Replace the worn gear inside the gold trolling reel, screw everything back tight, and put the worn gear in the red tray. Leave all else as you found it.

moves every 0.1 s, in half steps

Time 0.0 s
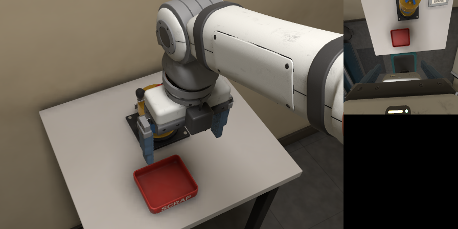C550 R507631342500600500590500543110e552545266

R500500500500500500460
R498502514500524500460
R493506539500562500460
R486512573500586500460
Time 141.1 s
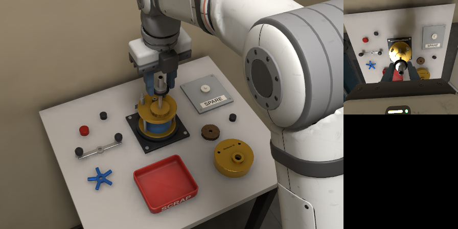C550 R497653394500600500589500545036e531560316

hold
R500510500
R500520500
R500534500
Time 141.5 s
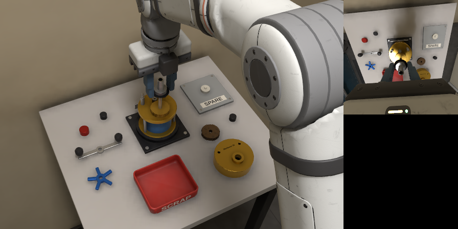C550 R497655394500600500589500545036e531560316

R500542500
R500546500
R500544500
R500534500
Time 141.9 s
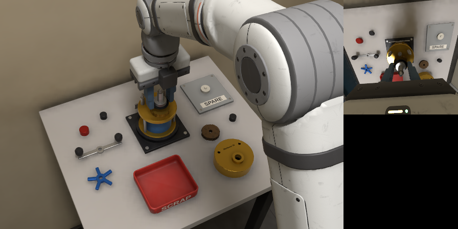C550 R497665394500600500589500545036e529562320

R500520500
R500508500
hold
hold
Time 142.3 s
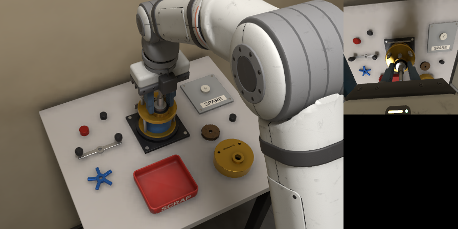C550 R497667394500600500589500545037e529563321

R500500500500500500510
hold
hold
hold
hold
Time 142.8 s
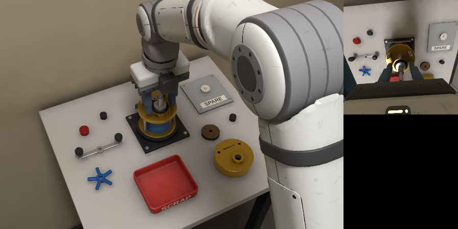C550 R497667394500600500589500545047e529563321

R500494500
R500466500
R500438500
R501424498
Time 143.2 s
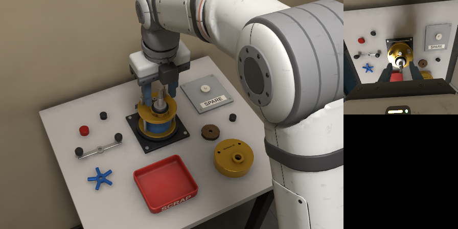C550 R497659394500600500589500545047e530561318

R504428497500500500540
R517452492500500500540
R536480484500500500540
R558510474500502500540
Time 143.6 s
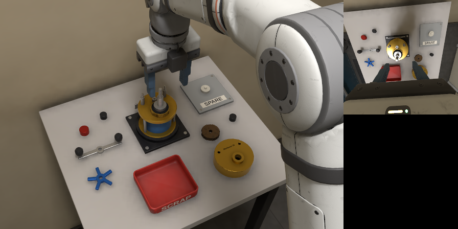C550 R503651392500600501589500545068e533557313

R574530464500500500540
R585544460500500500534
R587550459
R587556461
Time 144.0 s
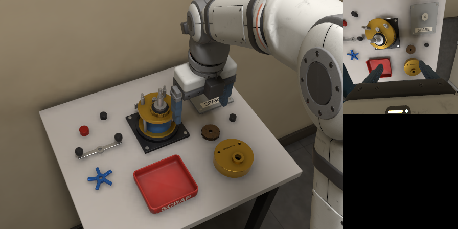C550 R518659384500600501590500544100e540554307

R582558461
R577562463
R568562468
R549552476
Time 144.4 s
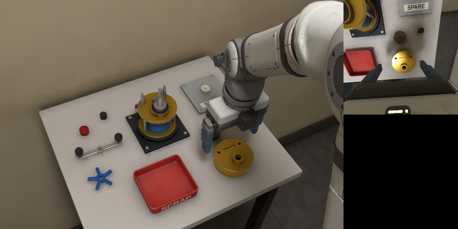C550 R536674376500600501590500544107e546553307

R528538487
R511522494
hold
hold
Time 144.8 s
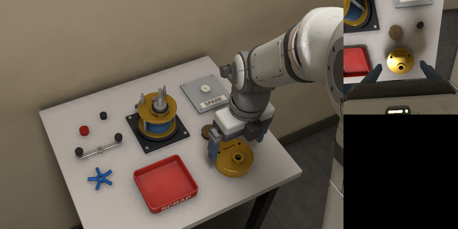C550 R538678374500600501590500544107e546554309

hold
hold
R500530500
R501558498497502501500
R500552500
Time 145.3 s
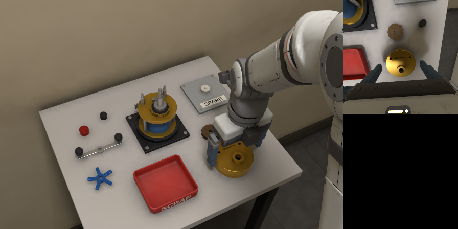C550 R538684374500600500590500544107e546556314

R500528500500500500500
hold
R500504500
hold
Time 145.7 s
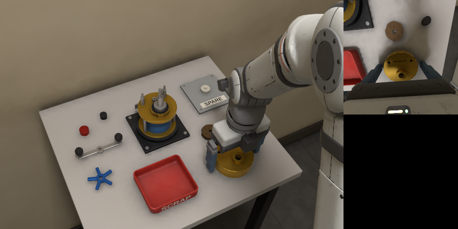C550 R538688374500600500590500544107e546558316

R500500500500500500460
R500498500500500500460
R500498500500500500460
R500500500500500500460
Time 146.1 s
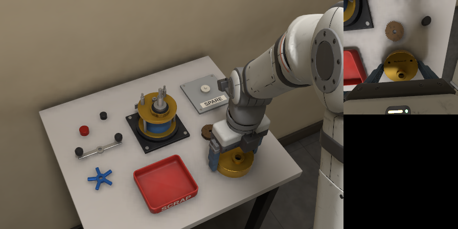C550 R538688374500600500590500544090e546558316

R500500500500500500460
R500500500500500500490
R500500500500500500490
R500500500500500500490
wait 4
R500486500
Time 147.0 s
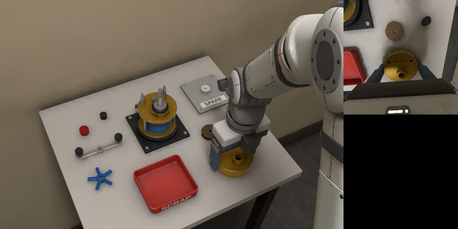C550 R538687374500600500590500544087e546558316

R500468500
R494442504
R484422510
R465406519
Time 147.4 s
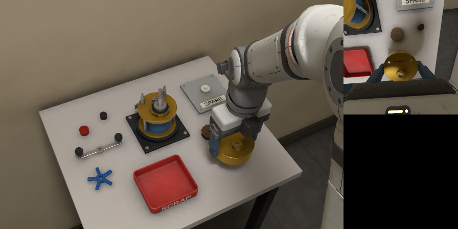C550 R536674376500600500590500544087e546554309

R445398527
R430402536
R421412542
R412424547
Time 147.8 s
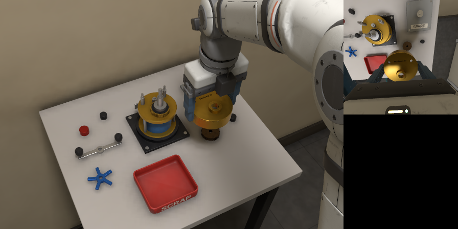C550 R521654384500600500590500544087e542552305

R406432549
R401446551
R404466550
R424500540
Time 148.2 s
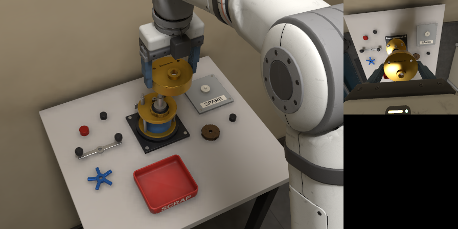C550 R500644395500600499590500544087e534557312

R451528526
R477546511
R494552504502498501500
R502554501
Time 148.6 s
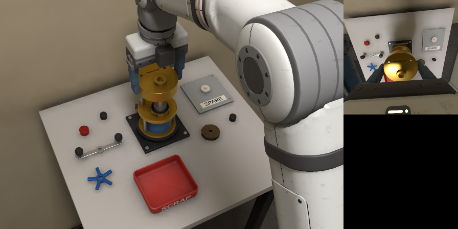C550 R496654398500600500589500545087e530561318

R502552501
R501540498
R501524498
R501510498
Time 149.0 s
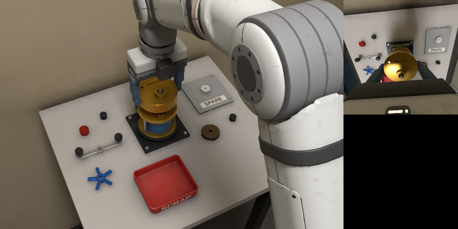C550 R496662397500600500589500545087e529563321

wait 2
R500498500
hold
R500500500
R500502500500502500500
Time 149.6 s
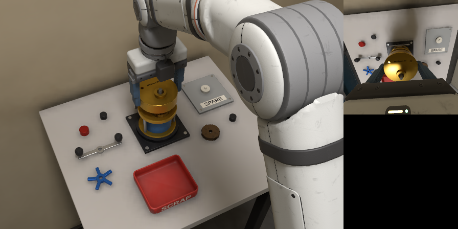C550 R496662398500600500589500545087e529563321

R500506500
R500510500
hold
hold
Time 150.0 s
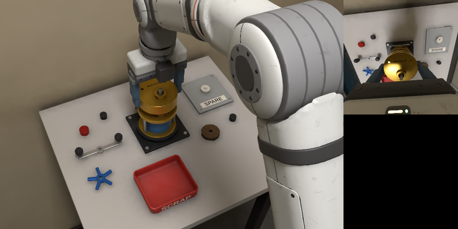C550 R496662397500600500590500544087e528564321

hold
hold
R501504498
R501502498
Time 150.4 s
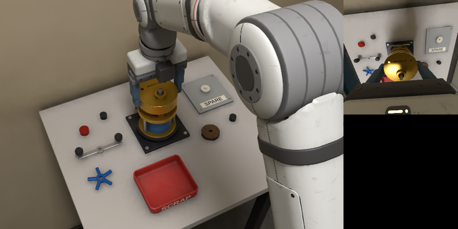C550 R496662397500600500590500544087e529564321

hold
R502500501
hold
R501498503
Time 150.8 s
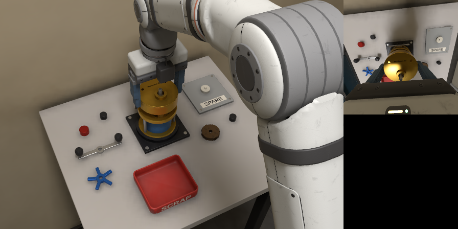C550 R496663397500600500590500544087e529564321

hold
R499498502
R497498501
hold
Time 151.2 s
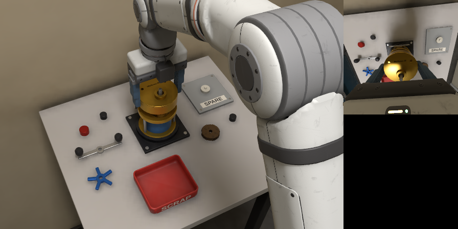C550 R496663398500600500590500544087e529564321

R498500499
R499500497
hold
R501498498
R502500501
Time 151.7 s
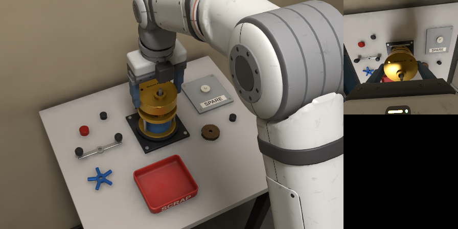C550 R496663397500600500590500544087e529564321

R502504501
hold
hold
hold
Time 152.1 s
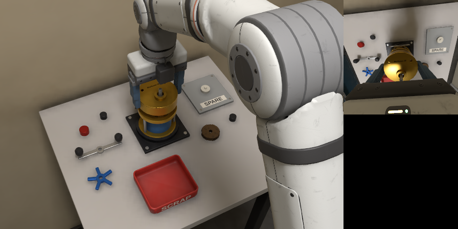C550 R496663397500600500590500544087e529564321

R500504500
R500510500
R500512500
R500510500
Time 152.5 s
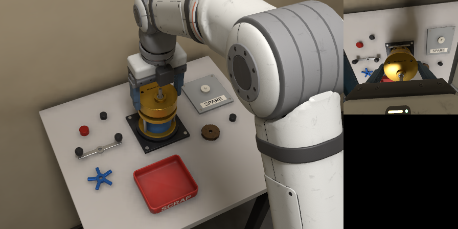C550 R496665398500600500590500544087e528564322

R501506498
R500504500
hold
hold
R500508500
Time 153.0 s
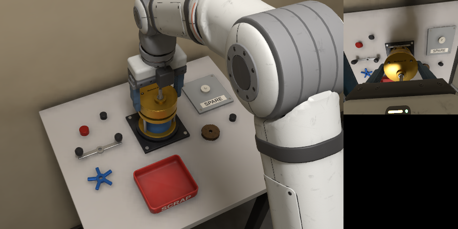C550 R496666397500600500590500544087e528565322

R500516500
R500514500
hold
hold
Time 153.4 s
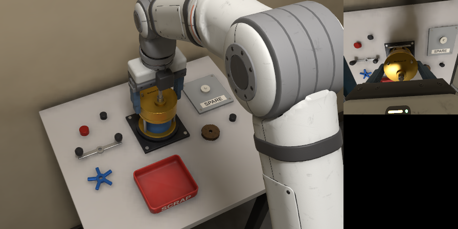C550 R496668397500600500590500544087e528565323

R500500500500500500516
R500500500500500500519
hold
hold
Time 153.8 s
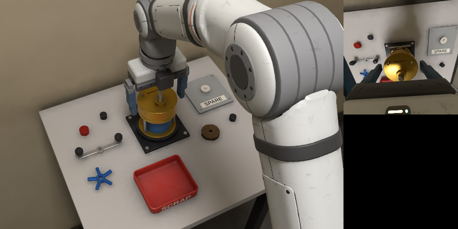C550 R496668398500600500590500544106e528565323

hold
R500492500
R500464500
R500436500
